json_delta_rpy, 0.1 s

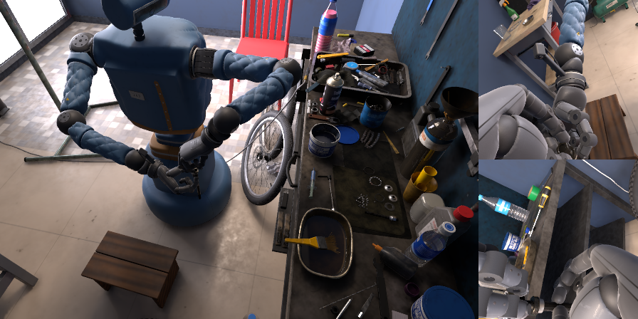R 505 312 87, -42 91 3, 81 39 -44, 0, tips 17 37 107, 24 52 109, 6 45 63, -14 43 56. L 505 307 145, 0 0 -100, -35 94 0, 10, tips 16 -33 123, 25 -60 125, 6 -58 123, -13 -41 58. Camera 1057 563 876, -63 -13 -76, -20 98 0

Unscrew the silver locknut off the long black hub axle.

{"left": {"position": {"x": 0.0, "y": -0.3, "z": 0.1}, "rotation": {"roll": 0.0, "pitch": 0.0, "yaw": 8.2}, "grip": 0.00, "index": {"index_x": 0.9, "index_y": -1.2, "index_z": 0.9}, "ring": {"ring_x": -0.1, "ring_y": -1.0, "ring_z": -0.3}}}
